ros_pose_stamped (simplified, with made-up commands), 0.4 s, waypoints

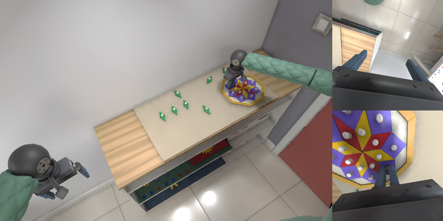R 787 -542 42, 3 3 -100, -1 100 3, 11. L 626 396 324, 0 0 -100, 0 100 0, 110. Base. Camera 264 186 990, 51 -26 -82, -55 -83 -8
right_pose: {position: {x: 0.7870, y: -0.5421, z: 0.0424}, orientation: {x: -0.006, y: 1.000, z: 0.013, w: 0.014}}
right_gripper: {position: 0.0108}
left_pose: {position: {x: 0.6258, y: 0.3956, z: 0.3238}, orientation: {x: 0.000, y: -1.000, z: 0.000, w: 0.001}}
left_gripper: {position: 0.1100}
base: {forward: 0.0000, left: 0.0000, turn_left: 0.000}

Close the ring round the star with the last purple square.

right_pose: {position: {x: 0.7873, y: -0.5423, z: 0.0376}, orientation: {x: -0.007, y: 1.000, z: 0.003, w: 0.002}}
right_gripper: {position: 0.0000}
left_pose: {position: {x: 0.6264, y: 0.3957, z: 0.3235}, orientation: {x: 0.000, y: -1.000, z: 0.000, w: 0.001}}
